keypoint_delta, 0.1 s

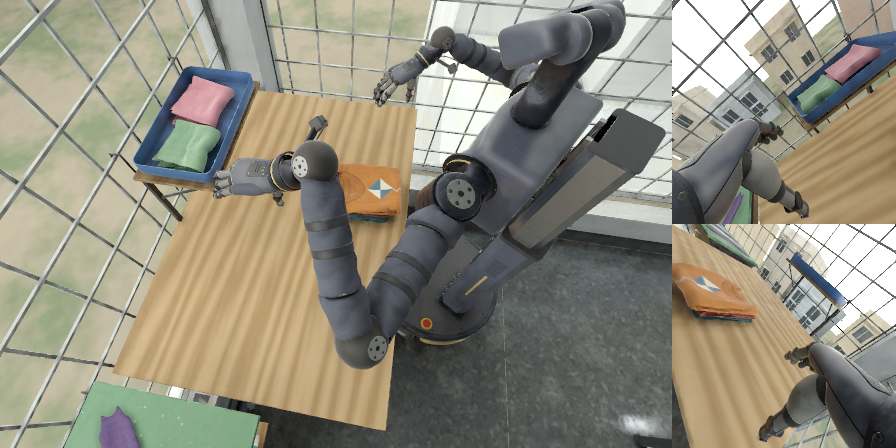R 177 828 885, -23 97 -11, -88 -26 -40, 96, tips 15 -12 123, 21 106 124, 4 106 126, -13 106 121, -27 101 104. L -183 592 381, -25 97 7, 93 26 -25, 96, tips 15 12 123, 21 -106 124, 4 -106 125, -13 -107 122, -28 -105 102. Base. Camera 934, -2 89 46, 100 2 0

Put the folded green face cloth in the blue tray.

done
